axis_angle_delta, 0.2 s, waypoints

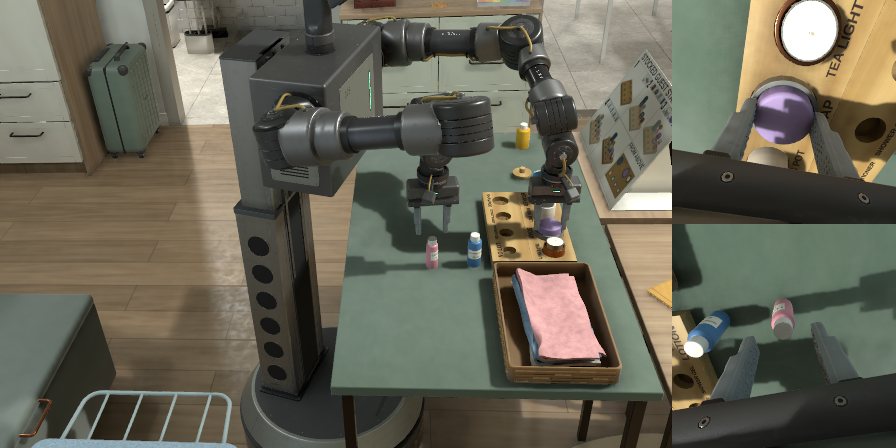R 333 -88 113, 0 0 -100, -92 -39 0, 51. L 576 86 55, 0 0 -100, -95 -31 0, 51. Base. Camera 696 -1444 1081, -34 76 -56, 93 37 -6

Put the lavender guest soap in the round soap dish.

right position: 0.0 0.0 0.0; rotation: 0.21 -0.96 0.19 0.1
left position: 0.0 0.0 -0.2; rotation: 0.54 -0.82 0.17 0.1; gripper: 4.8
base: 0.0 0.0 0.0
